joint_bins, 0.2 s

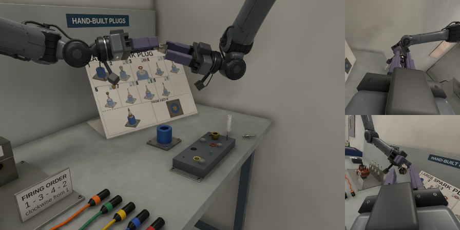R joints 43 40 -84 44 -47 99 -27, 440 -240 299, 0 96 26, 89 -12 43, 39. L joints 18 0 -35 64 -49 20 21, 443 -192 318, 15 -98 9, -92 -10 39, 17. Torso joints 737. Base. Camera -300 -93 387, 91 -20 -36, -20 -98 1

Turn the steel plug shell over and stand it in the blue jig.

127 128 131 130 126 125 127 105 128 128 128 128 128 128 128 25 128 128 128 128
